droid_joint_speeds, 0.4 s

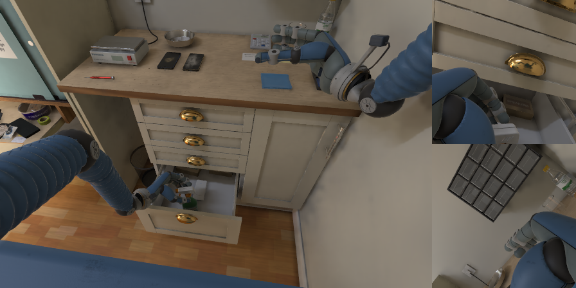R joints 132 6 5 113 -40 70 94, 765 -57 915, 28 96 -4, 96 -28 1, 154, tips 26 -17 196, 37 167 199, 7 168 200, -22 168 194. L joints 64 15 6 58 -51 54 68, 669 242 211, 17 -72 -67, -97 -23 0, 61, tips 27 -31 198, 37 -118 200, 7 -118 199, -22 -119 194. Torso joints 201. Head 8 46. Camera 101 12 1180, 68 10 -72, 14 -99 0

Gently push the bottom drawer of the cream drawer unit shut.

[0.00, 0.00, 0.00, 0.00, 0.00, 0.00, 0.00, 0.00, 0.000, 0.000, 0.000, 0.000, 0.000, 0.000, 0.000, 0.000, 0.000, 0.000, 0.000, 0.000, 0.27, 0.06, -0.03, 0.40, 0.04, 0.06, -0.15, 0.60, 0.000, 0.000, 0.000, 0.000, 0.000, 0.000, 0.000, 0.000, 0.000, 0.000, 0.000, 0.000, 0.000, 0.00, 0.00]
